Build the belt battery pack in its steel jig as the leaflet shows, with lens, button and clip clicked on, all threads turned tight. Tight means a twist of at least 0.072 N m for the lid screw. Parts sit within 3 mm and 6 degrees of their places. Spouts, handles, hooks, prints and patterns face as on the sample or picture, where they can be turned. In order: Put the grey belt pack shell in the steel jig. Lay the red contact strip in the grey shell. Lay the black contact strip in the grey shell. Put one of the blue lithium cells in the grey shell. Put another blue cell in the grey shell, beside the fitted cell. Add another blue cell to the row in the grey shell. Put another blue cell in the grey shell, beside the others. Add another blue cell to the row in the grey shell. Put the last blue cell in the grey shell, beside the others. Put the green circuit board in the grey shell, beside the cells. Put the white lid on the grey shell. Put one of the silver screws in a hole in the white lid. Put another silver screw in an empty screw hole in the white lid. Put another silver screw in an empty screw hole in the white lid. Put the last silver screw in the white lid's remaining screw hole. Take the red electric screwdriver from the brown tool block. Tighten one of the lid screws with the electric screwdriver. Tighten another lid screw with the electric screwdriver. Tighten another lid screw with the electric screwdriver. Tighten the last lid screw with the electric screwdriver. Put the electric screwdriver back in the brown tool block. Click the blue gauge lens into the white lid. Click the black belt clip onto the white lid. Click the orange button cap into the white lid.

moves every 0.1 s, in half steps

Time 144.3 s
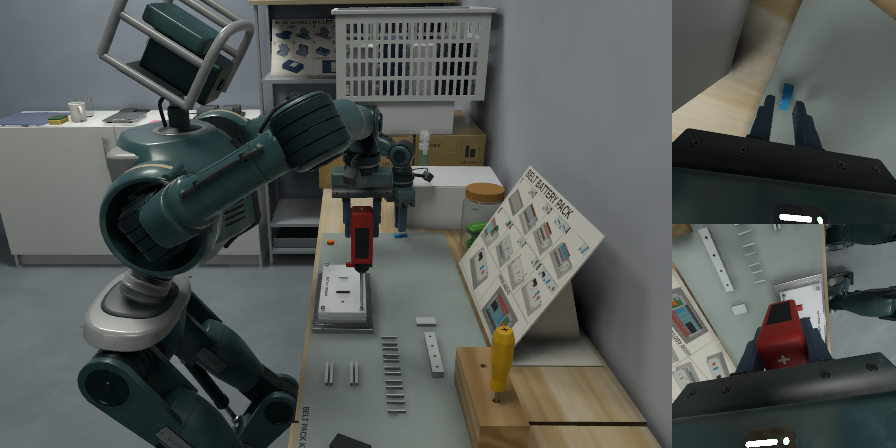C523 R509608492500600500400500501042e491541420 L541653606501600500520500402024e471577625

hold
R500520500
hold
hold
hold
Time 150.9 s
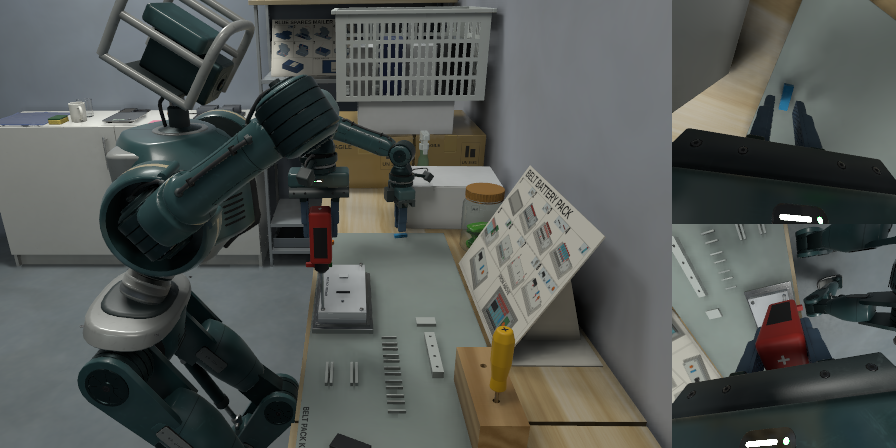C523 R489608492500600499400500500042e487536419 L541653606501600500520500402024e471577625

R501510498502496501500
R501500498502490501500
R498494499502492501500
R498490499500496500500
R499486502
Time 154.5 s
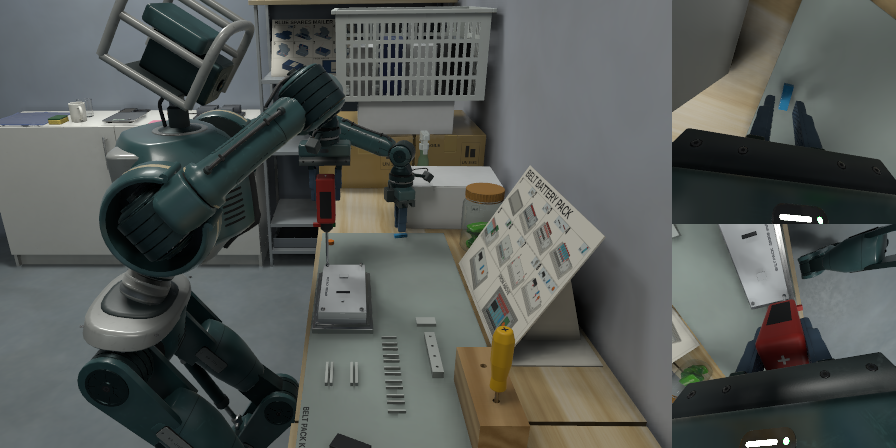C523 R489607541499600500400499502042e489538467 L541653606501600500520500402024e471578625

R500524500
hold
hold
hold
hold
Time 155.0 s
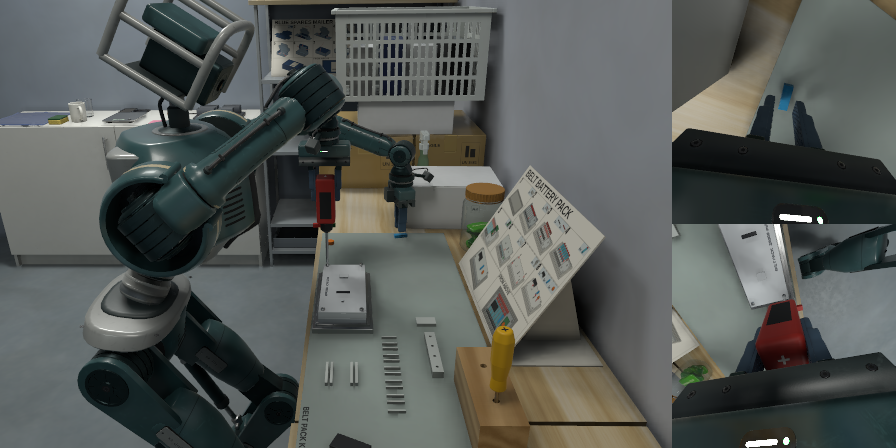C523 R489608541499600500400499502042e489538467 L541653606501600500520500402024e471578625

hold
hold
hold
R500522500
hold
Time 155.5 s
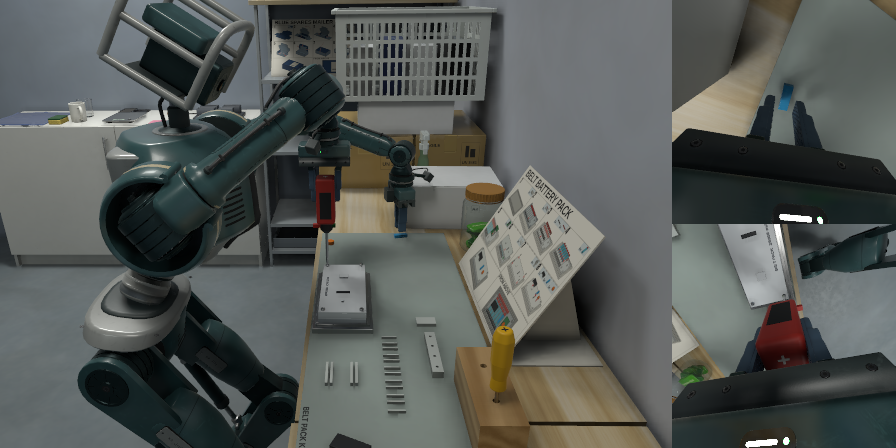C523 R489608541499600500400499502042e489538467 L541653606501600500520500402024e471578625

R503522500
hold
hold
R500522500
hold
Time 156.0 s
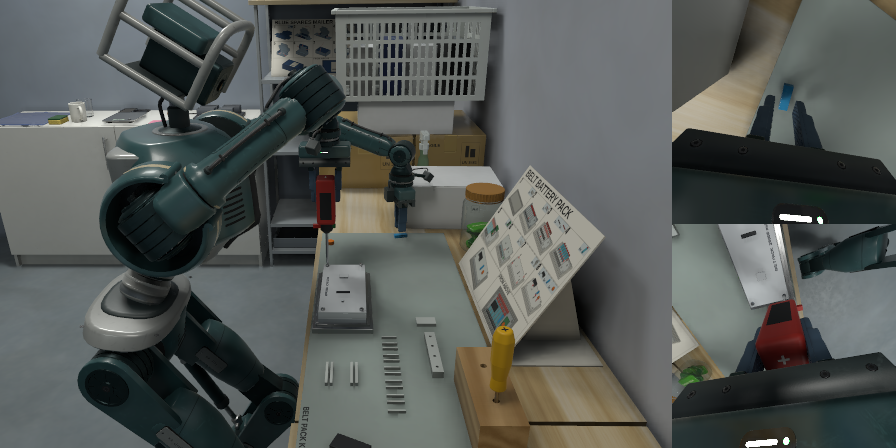C523 R489608541499600500400499502042e489538467 L541653606501600500520500402024e471578625

hold
hold
hold
hold
hold
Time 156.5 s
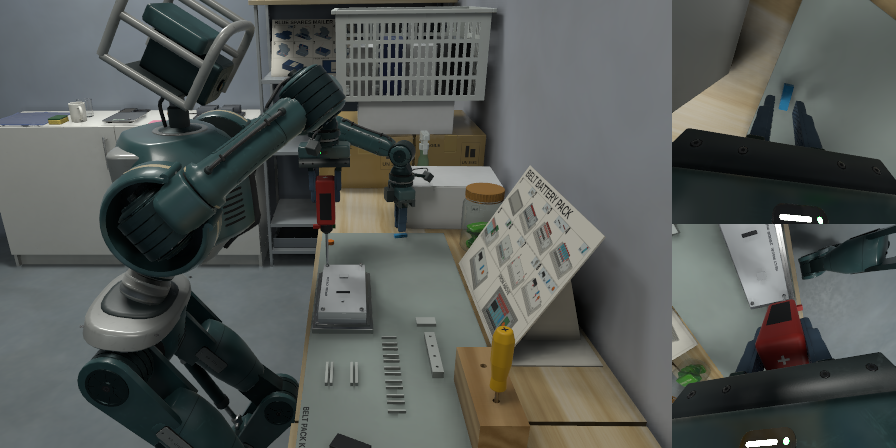C523 R489608541499600500400499500042e489538468 L541653606501600500520500402024e471578625

hold
R503520500
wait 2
R501510498500496500500
R501500498500488500500
R500494500
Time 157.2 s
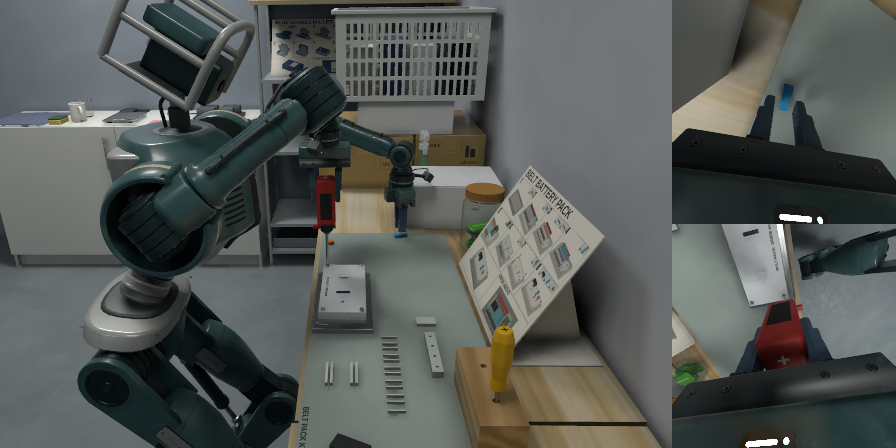C523 R490608541499600500400499497042e490539467 L541653606501600500520500402024e471578625

R500490500
R500486500
R503484500
R514480500
R530478499500504500500
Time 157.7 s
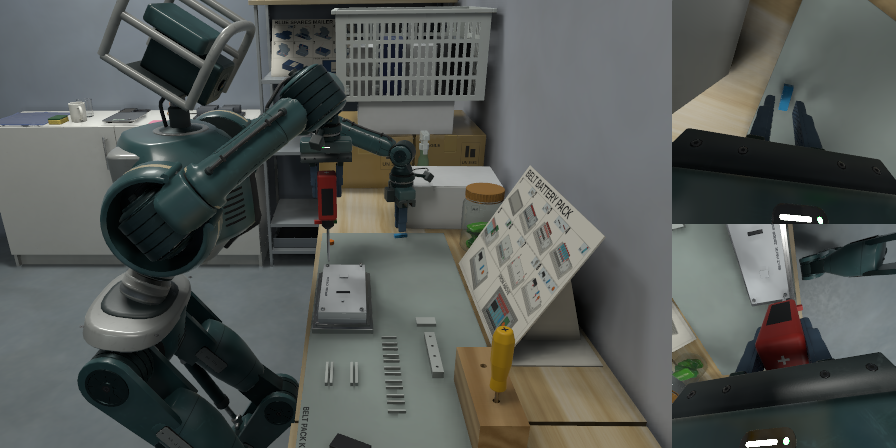C523 R491605541499600500400499495042e489538467 L541653606501600500520500402024e471578625

R562486500500508500500
R587496498500508500500
R577504498500508500500
R550508499500506500500
R522506501
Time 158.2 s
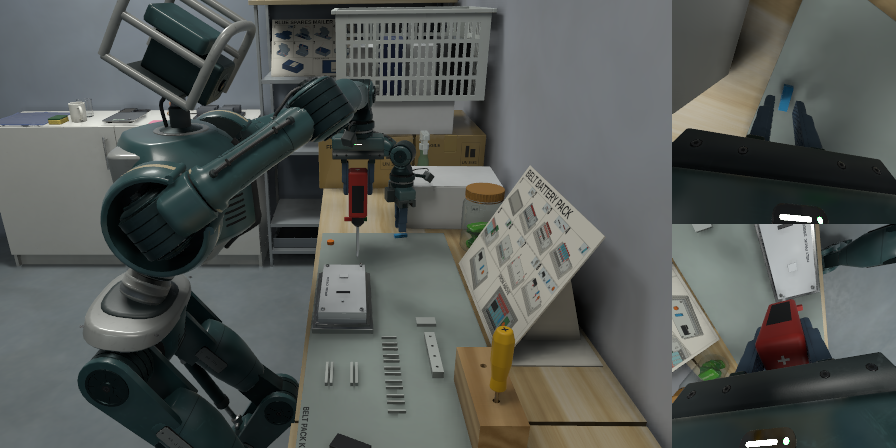C523 R508604541499600500400499502042e492543468 L541653606500600500520500402024e471578625

R506502499
hold
hold
R502504501
R502510501
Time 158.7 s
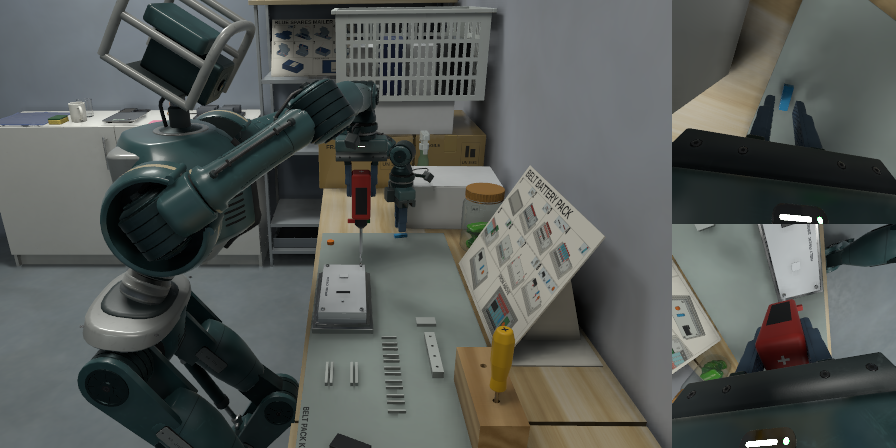C523 R509605541499600500400499502042e493544468 L541653606501600500520500402024e471578625

R500512500
R500512500
R500514500
R500516500
R500520500
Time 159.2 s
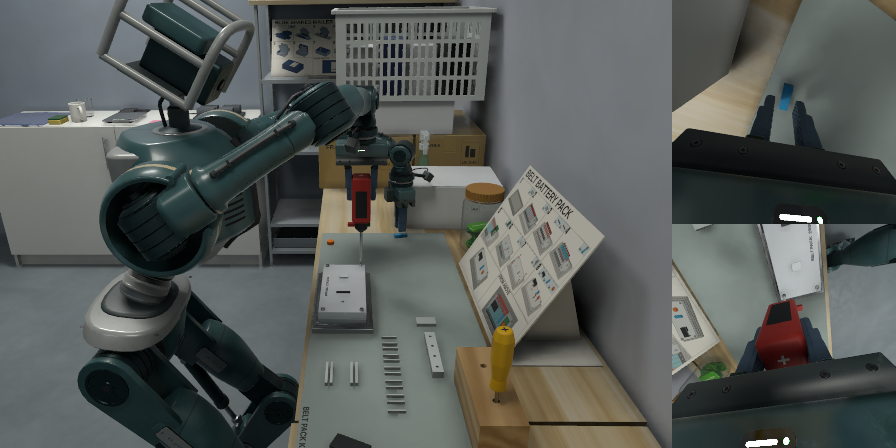C523 R509607541499600500400499503042e493545468 L541653606501600500520500402024e471577625

R500524500
hold
hold
hold
R502524501
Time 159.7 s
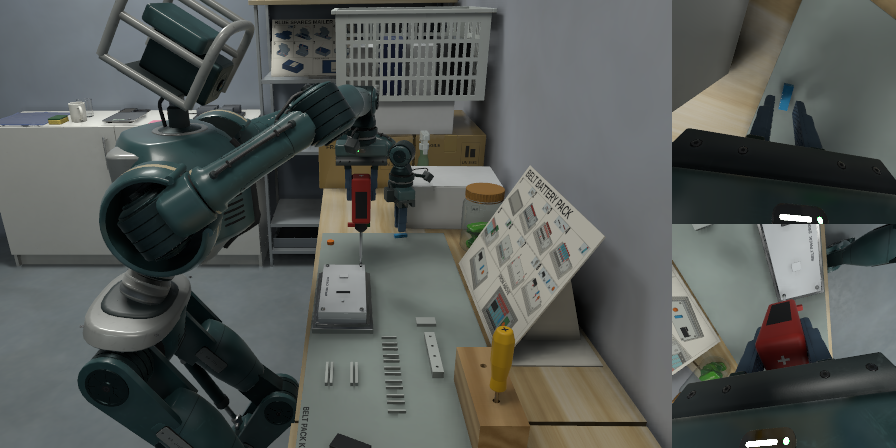C523 R509607541499600500400499503042e493545468 L541653606501600500520500402024e471578625

hold
hold
R500524500
hold
hold
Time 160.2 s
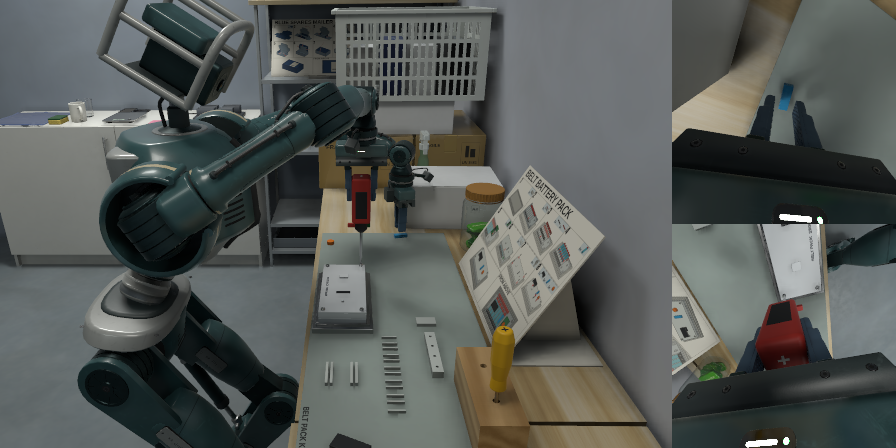C523 R509608541499600500400499503042e493545468 L541653606501600500520500402024e471578625

hold
hold
hold
hold
hold
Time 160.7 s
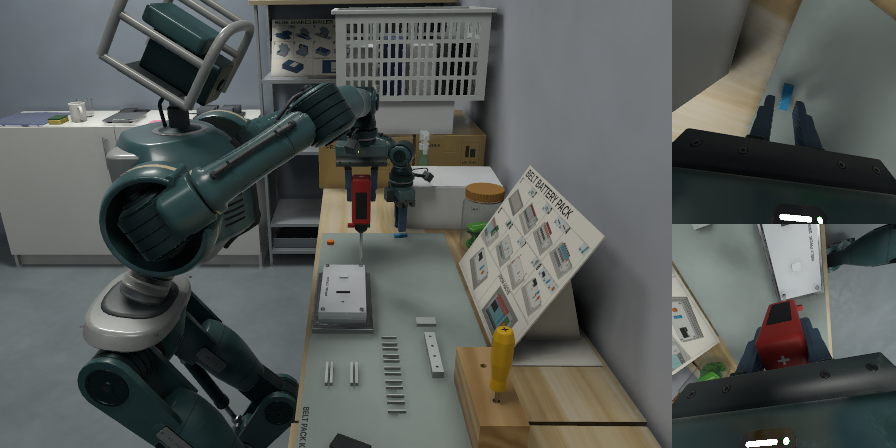C523 R509608541499600500400499503042e493545468 L541653606501600500520500402024e471578625

R500522500
hold
hold
R502522501
hold
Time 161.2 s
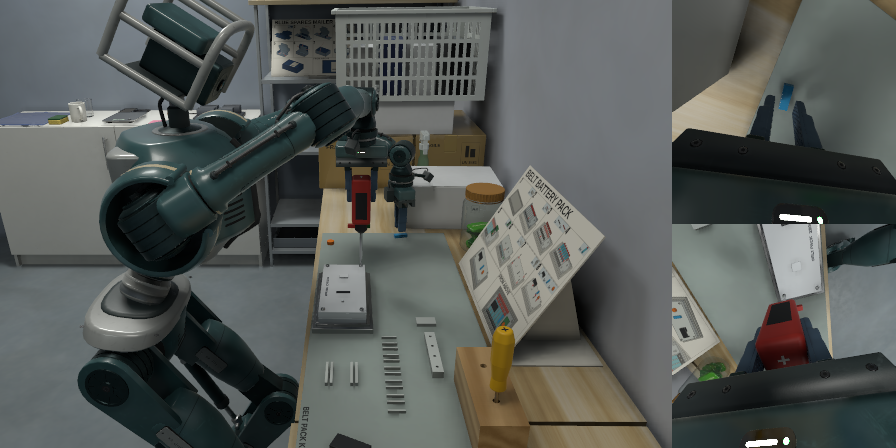C523 R509608541499600500400499503042e493545468 L541653606501600500520500402024e471578625

hold
hold
hold
R500520500
hold
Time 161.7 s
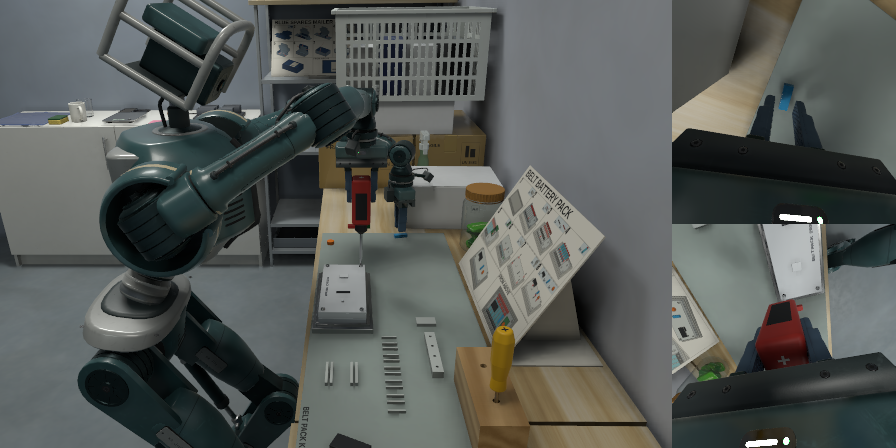C523 R509608541499600500400499502042e493545468 L541653606501600500520500402024e471578625

hold
hold
hold
hold
hold
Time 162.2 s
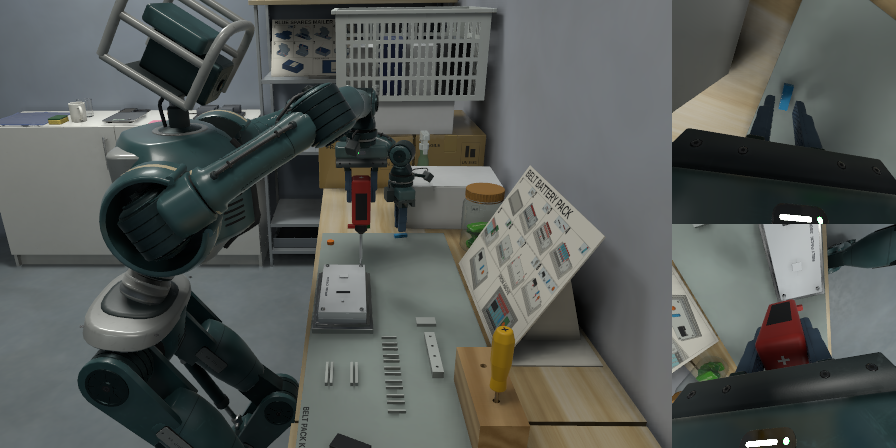C523 R509608541499600500400499501042e493545468 L541653606501600500520500402024e471578625

R500508500500496500500
R500498500500490500500
R500494500500490500500
R500490500500496500500
R500486500e493488503
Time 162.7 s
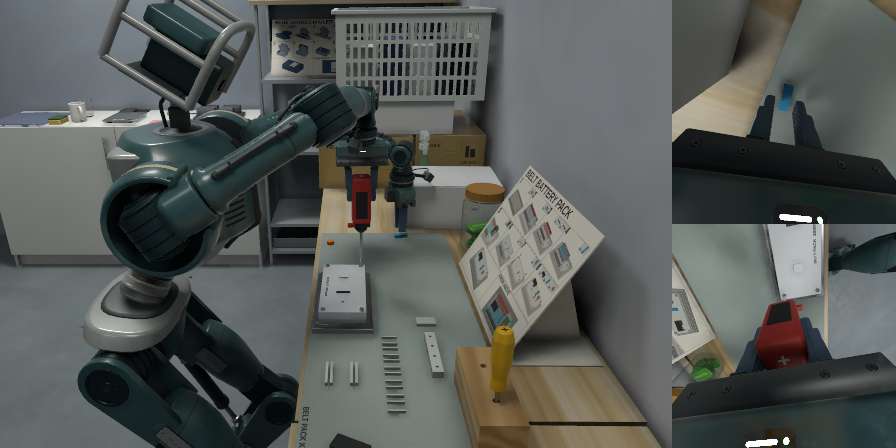C523 R509608541499600500400499495042e493545468 L541653606501600500520500402024e471578625

R500482500
R503476492
R509472480
R524476449
R536486418500502500500
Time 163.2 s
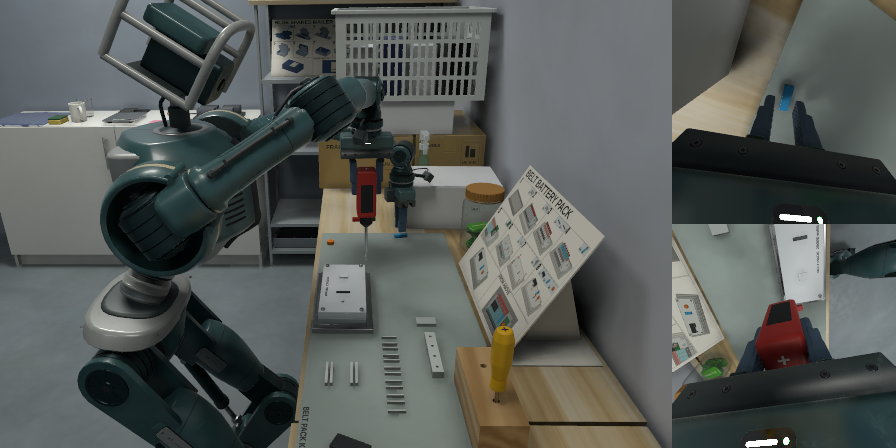C523 R512602536499600500400499495042e493542463 L541653606501600500520500402024e471577625

R543492401
R545494399
R545494402
R545494402499502502500e498498423
R545494399
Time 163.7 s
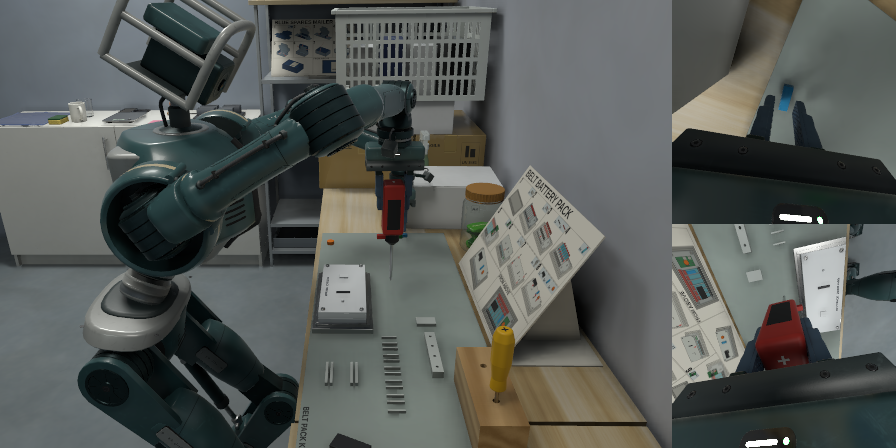C523 R526600506499600500400499497042e495541439 L541653606501600500520500402024e471577625

R543492401498502499500
R545494402498502499500
R545494402
R546494400500502500500
R544494404
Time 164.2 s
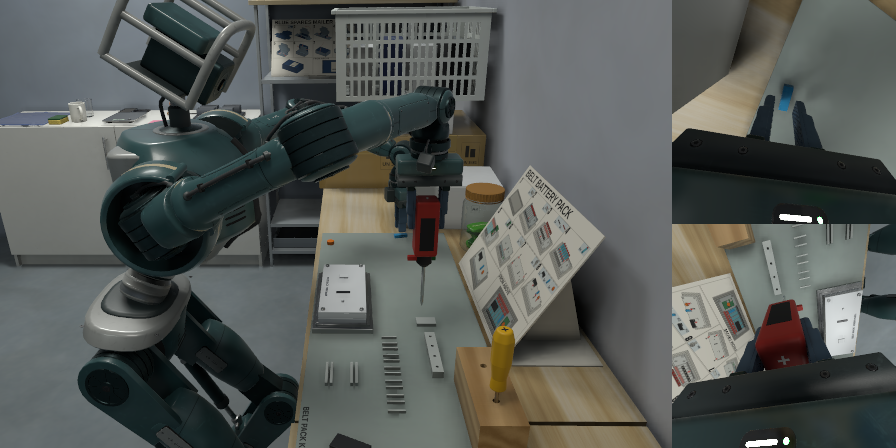C523 R538599481500600500400500499042e493544420 L541653606501600500520500402024e471577625

R544494404500502500500e485508455
R543494401
R542492402498502499500
R544494404
R545496402500502500500
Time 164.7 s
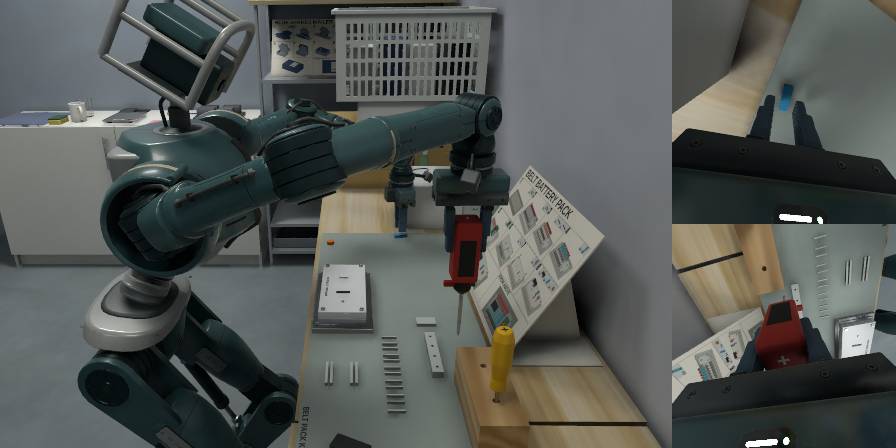C523 R551597451500600500400500500042e490548408 L541653606501600500520500402024e471577625

R542498407
R531504429
R520510458
R510506483
R502500497
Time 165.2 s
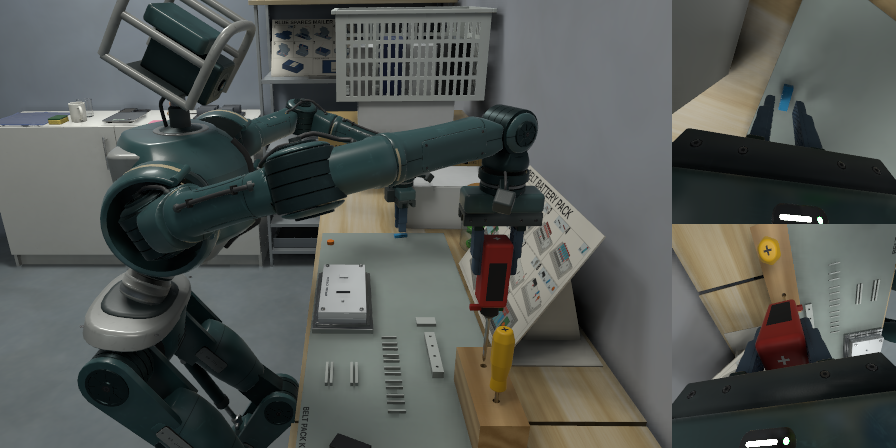C523 R558599437500600500400500501042e490552405 L541653606501600500520500402024e471577625

hold
hold
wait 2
R502506501
R502514501
R502520501
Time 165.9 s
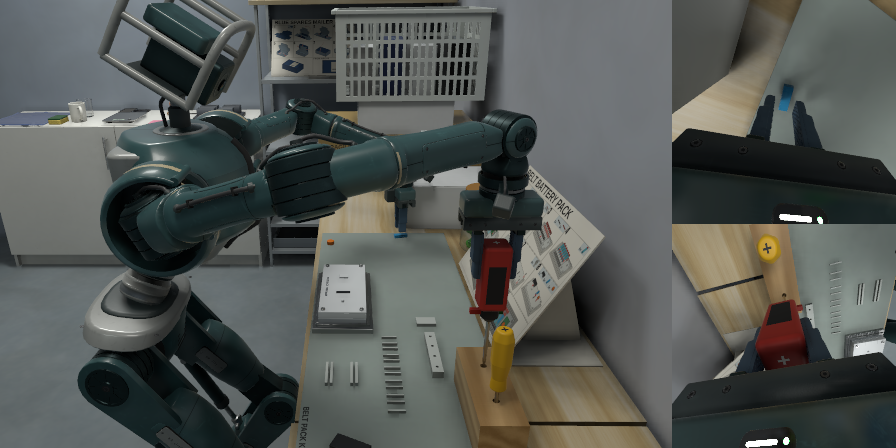C523 R558601437500600500400500501042e490553405 L541653606501600500520500402024e471577625

R500526500
R498536499499502502500e502508497
R500546500e502512497
R500566500e505522493
R502584497e506530492
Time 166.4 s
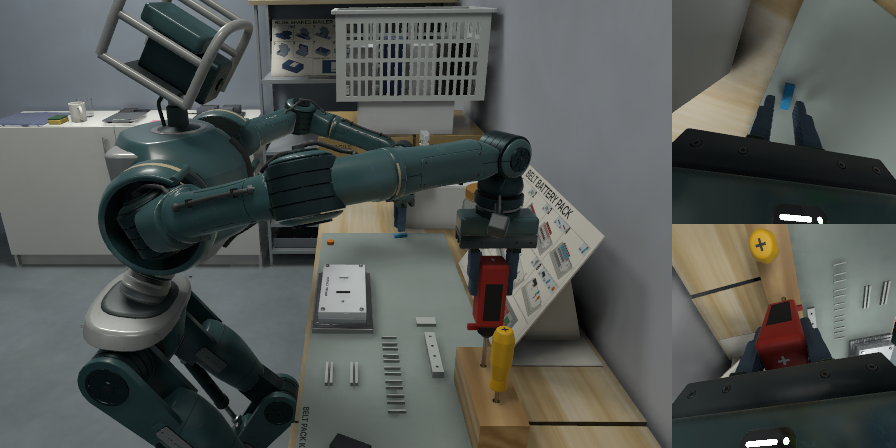C523 R558612438500600499400500501042e491555404 L541653606501600500520500402024e471577625

R502558497
R497514500
R499504502
hold
hold
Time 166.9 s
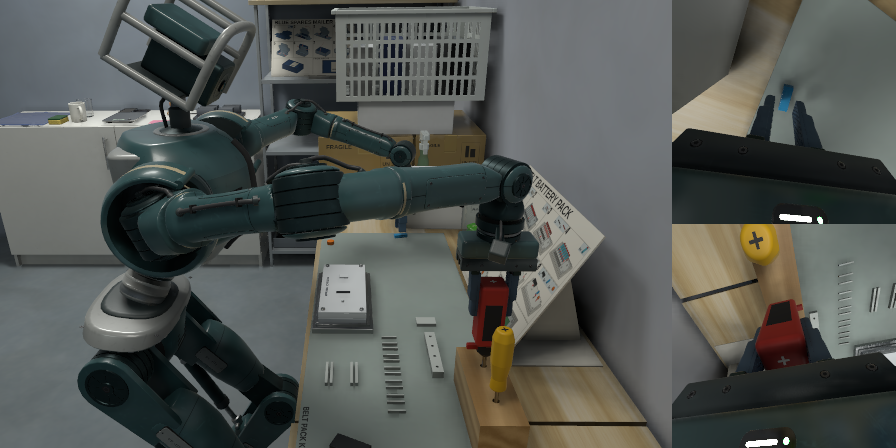C523 R558617437499600500400499502042e491558403 L541653606501600500520500402024e471578625

hold
hold
L501506498
L501512498
L501516498
L501518498
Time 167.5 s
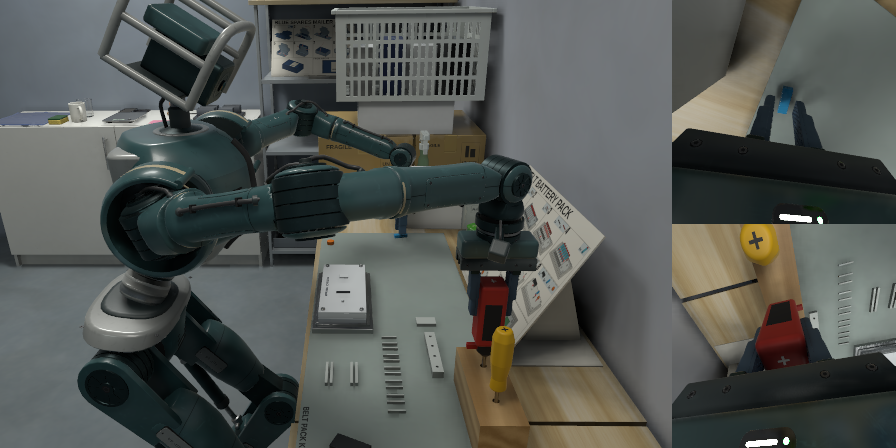C523 R558617437499600500400500502042e491558403 L542655606500600500520500402024e471578625

L501516498
L500514500
hold
L500502500
R500500500500498500516 L500500500500502500476
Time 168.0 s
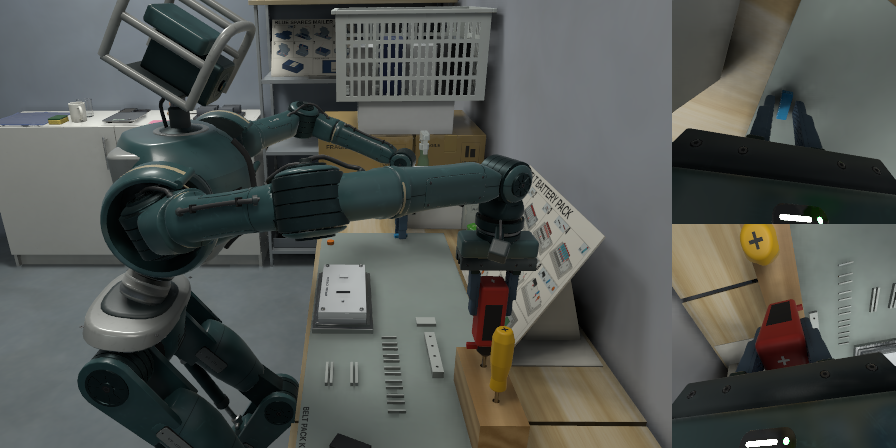C523 R558617437500600500400500502042e491558403 L542658606500600500520500402024e472579624

hold
hold
hold
hold
hold
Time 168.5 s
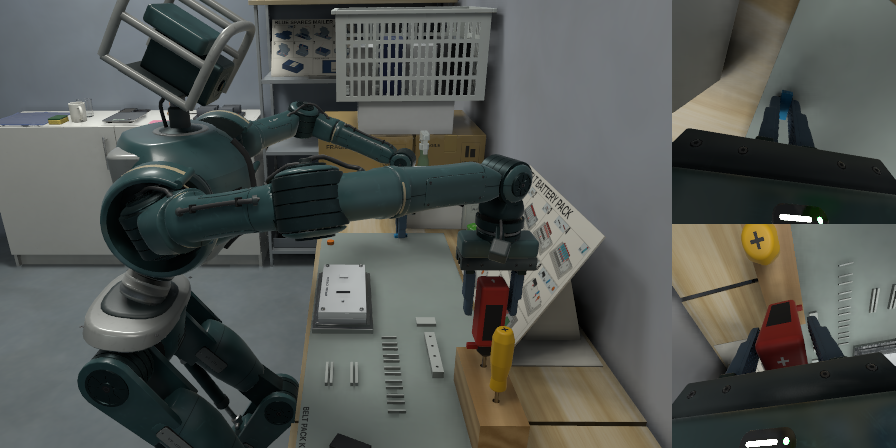C523 R558617437500600500400500501058e491558403 L542658606500600500519500402012e472579624

R498480499 L500488500
R498460499 L500472497
R500442500 L500454497
R500434500 L496442492
R492424497500496500500 L485440465499502502500e493476503
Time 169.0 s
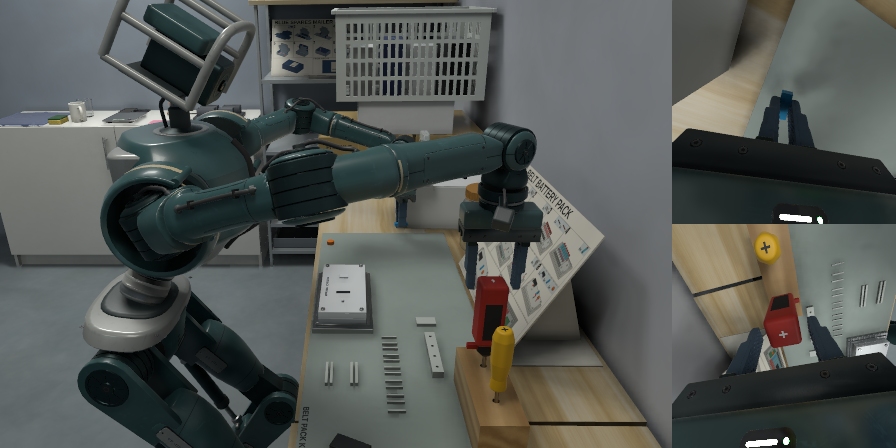C523 R558603437499600500400499500058e490554405 L541647604501600500519500402012e470577625

R478426487500490500482 L475446435499506502500
R449450469500482500500 L467468415500506500500
R421478452500474500500 L461490406500506500500
R409492445502470501500 L459498399499506502500
R407500444502470501500e421510424 L459500402499506502500e522488486
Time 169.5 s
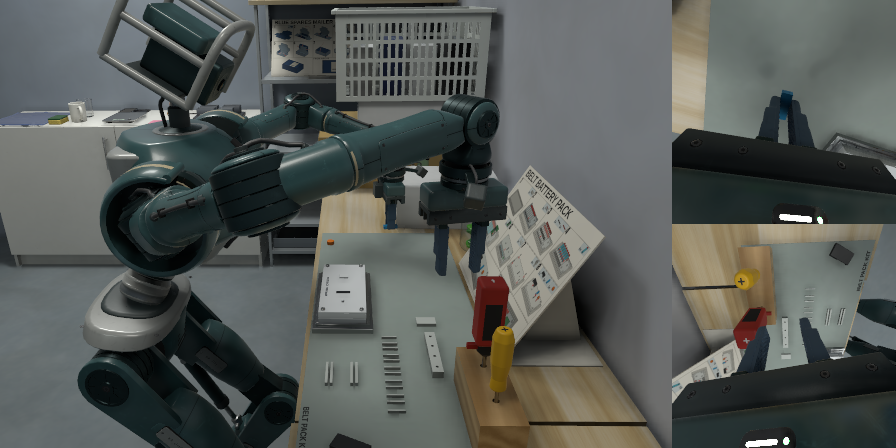C523 R540594426500600500402500479040e477551391 L531641579500600500513500401012e471574625

R407502444500470500500 L461502403500506500500
R406502443499470502500 L461500403500506500500
R406502443500470503500 L459500402499506502500
R409504445500470503500 L459500402499506502500
R415522450500470503500 L461498403499506502500e550482454
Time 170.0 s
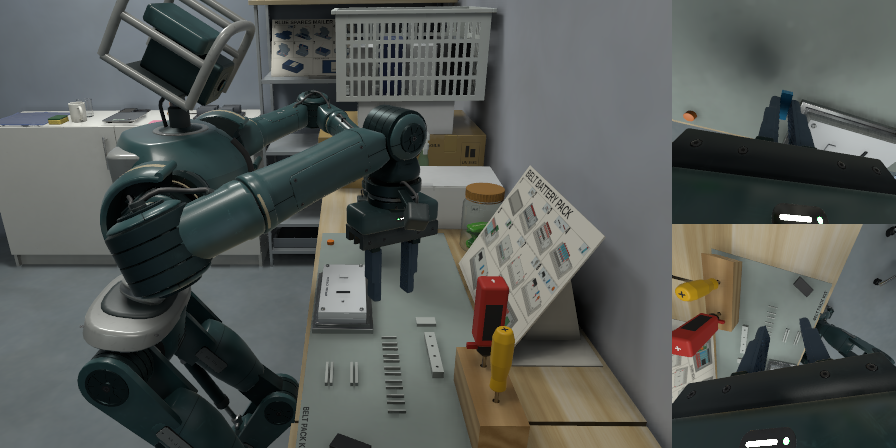C523 R515594411501600500412500452040e455559374 L519641553500600501507501400012e481571617

R426546455502468501500 L460500401497506500500
R456576472502468501500 L460500401498506499500
R486600492499470502500 L461500403500506500500
R499610502499470502500 L461500403499506502500
R500608500500470500500 L461500403499506502500e549490420
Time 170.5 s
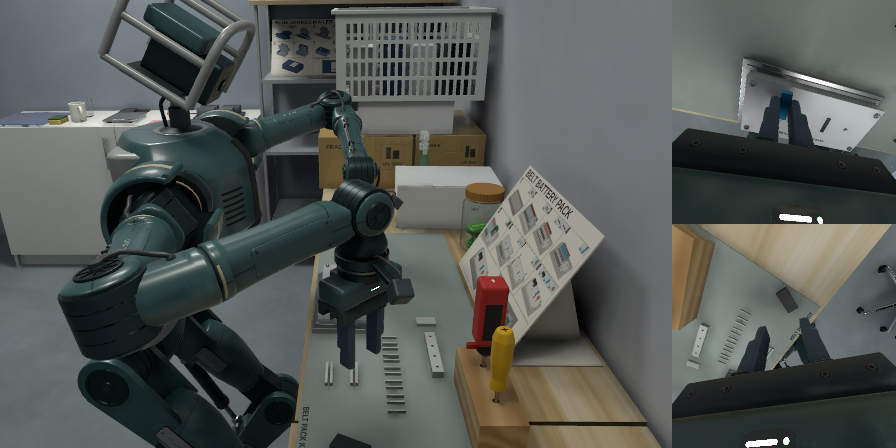C523 R507619406500600500430500428040e443573368 L508642526500600501502501400012e496568600

R498608499500470500500 L461502403500506500500
R500608500500470500500 L463504410
R500610500500470500500 L473514434498502499500
R500602500500472500500 L485522465
R500580500500480500500 L495516487499502502500
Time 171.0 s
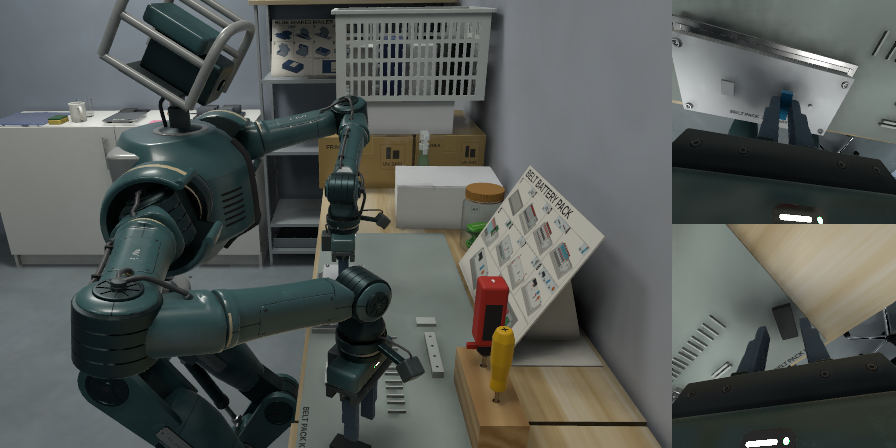C523 R507648406499600500452500412040e443578367 L501645508500600501499501400012e505569581

R500554500501490498500 L500506497
R498528499501496498500 L499502502500500500500
L500500503
R500498500500500500500
hold
hold
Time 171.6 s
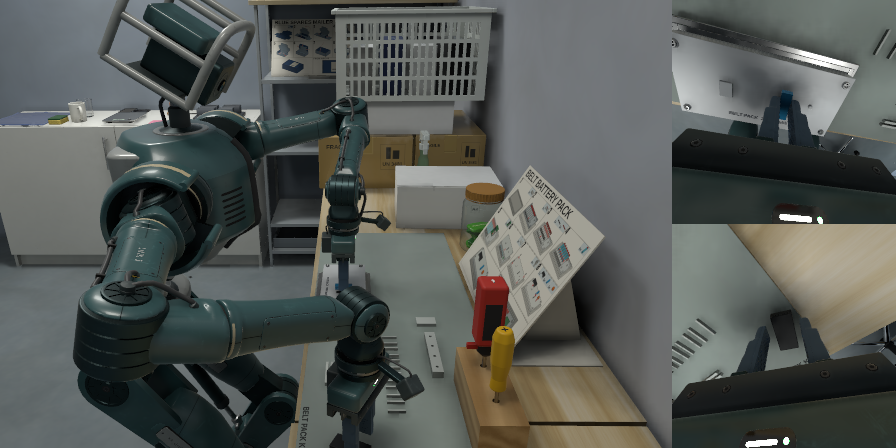C523 R506653406500600501455501411040e444579367 L501645508500600501499501400012e505569580

hold
L500504500
L497510500
L497516500500502500500
L499516502
hold
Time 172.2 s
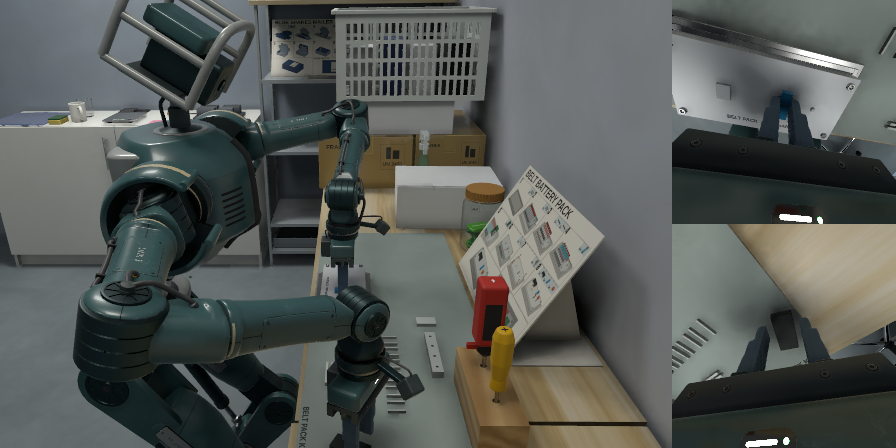C523 R507653406500600501455501411040e444579367 L500648508500600501498501400012e505571580

hold
L500510500
L500516500
L500520500
L500524500500500500500
L500526500
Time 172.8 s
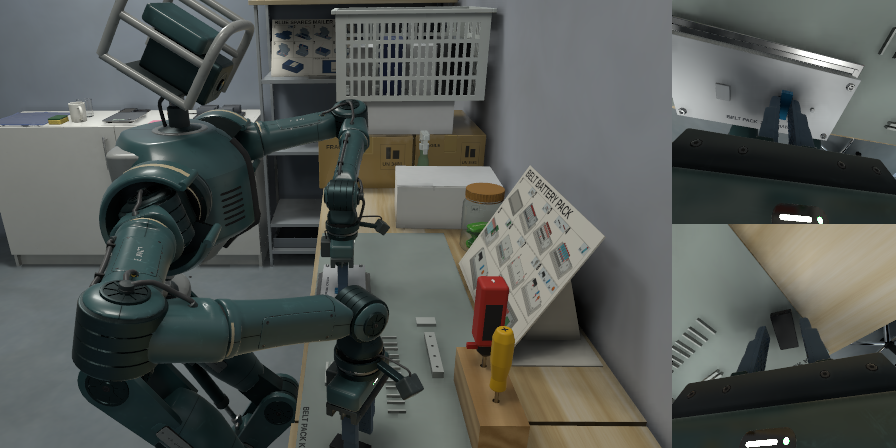C523 R506653406500600501455501411040e444579368 L500648508501600501498501400012e505571580

L500522500
L500510500
L500500500e499490502
L500498500e500494497
Le500496500
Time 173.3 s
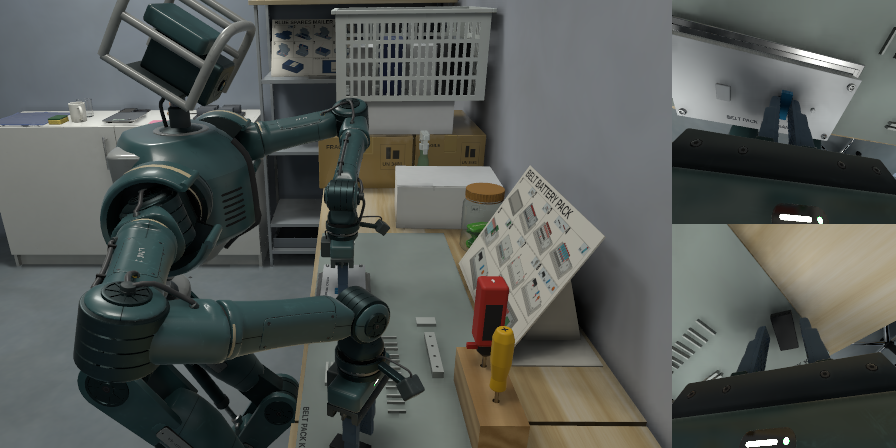C523 R507653406500600501455500411040e444579367 L500648508501600501498501400012e505570580

hold
hold
R502508501
R502514501 L500500500
R500520500498500499500
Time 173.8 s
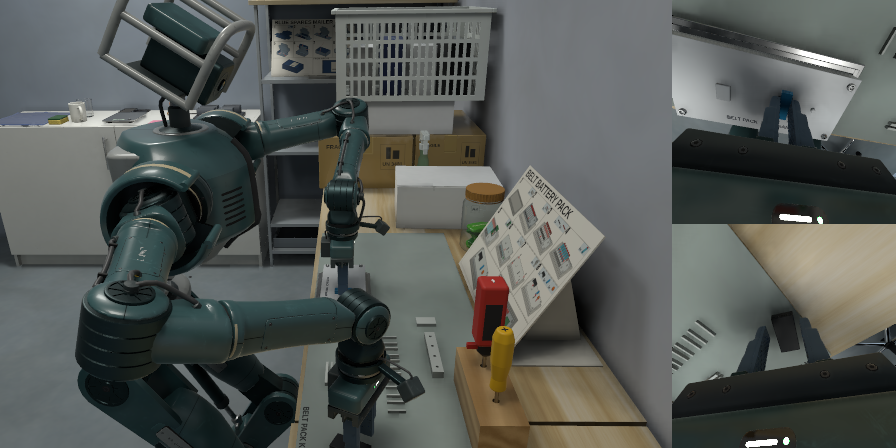C523 R507654406500600501455501411040e445579368 L500648508501600501498501400012e505570580

R500520500
R500518500
R501514498
R500508500
hold
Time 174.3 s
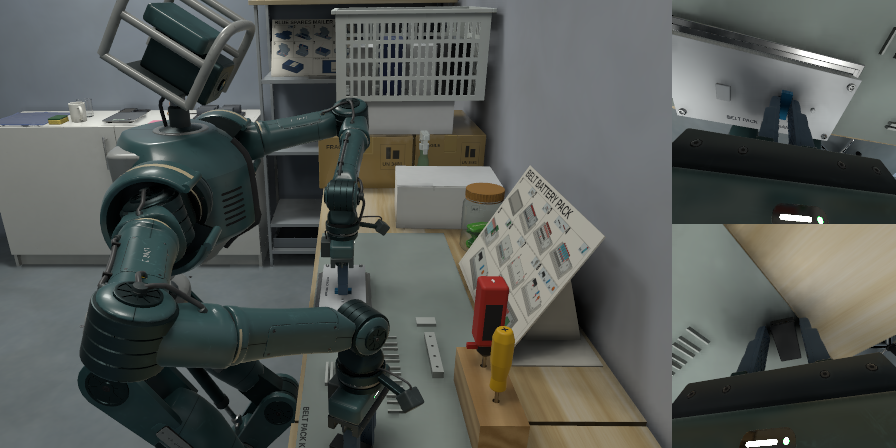C523 R507659406500600500455500411040e446580368 L500648508501600501498501400012e505570580

hold
R500500500500500500460 L500502500500500500510
L500502500500500500508
hold
hold
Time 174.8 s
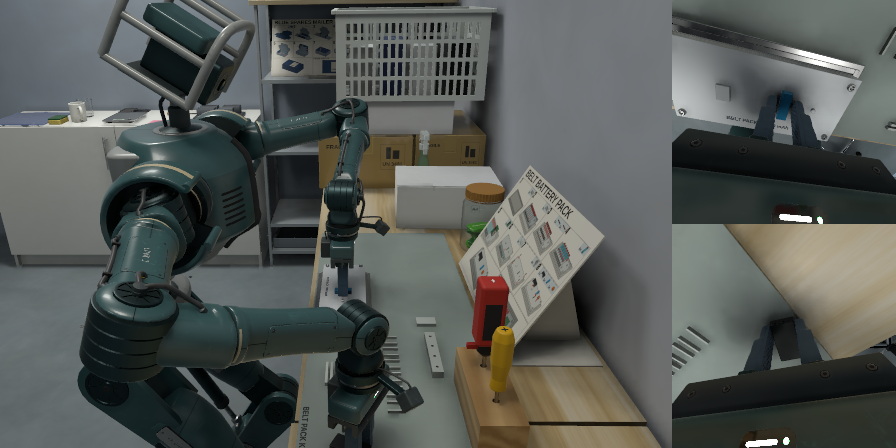C523 R507659406500600500455500411029e446580368 L500648508501600501498501400020e505570580

hold
hold
R500488500 L500488500
R500472500500502500500 L499476504
R500452503500506500500 L496470529
R500440510499510502500 L494474557500500500512
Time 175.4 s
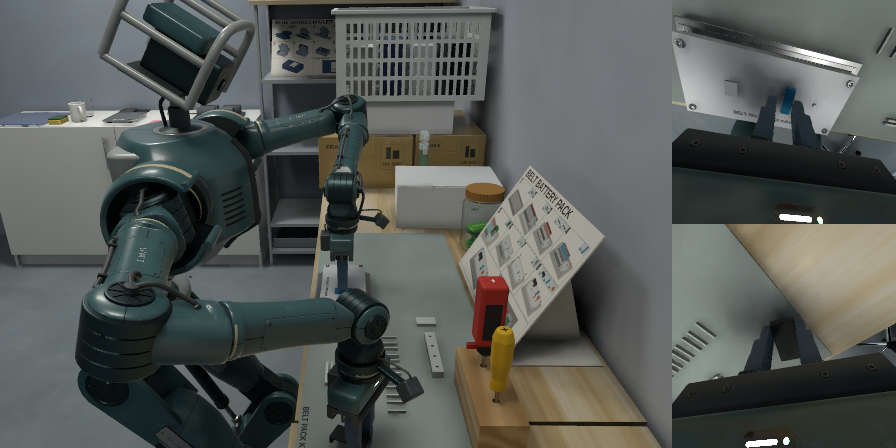C523 R507654406500600500454500411028e444579368 L500645510501600501498501400020e504568583

R498438540499516502500 L493484583
R497446574500524500500 L490496601
R494468594500528500500 L489500605e434502603
R495488604500528500500 L488500604e424506600
R495500607500528500500 L489500602e414508594
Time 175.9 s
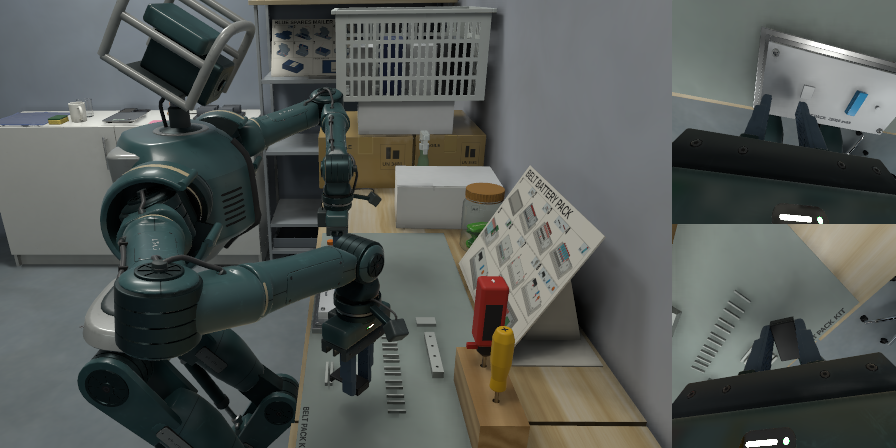C523 R506641426500600499435499424028e456575371 L498642537501600500498500400032e488568610

R495502611501528498500 L489500605500498500500
R494500609501528498500e588478552 L490502603
R496500610503528500500e590476564 L489502605
R495500607502528501500 L489500605502500501500
R494500609500528500500 L490500608
